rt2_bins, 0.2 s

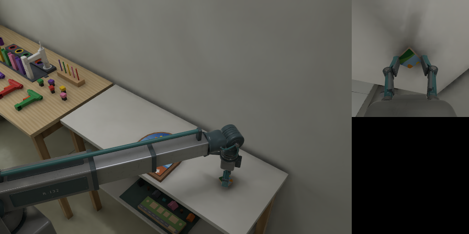R 733 -412 36, 0 0 -100, 92 39 0, 53. Base. Camera -45 -809 1116, 57 48 -66, 63 -78 -2

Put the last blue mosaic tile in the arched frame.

0 128 129 132 128 128 128 126 128 128 128
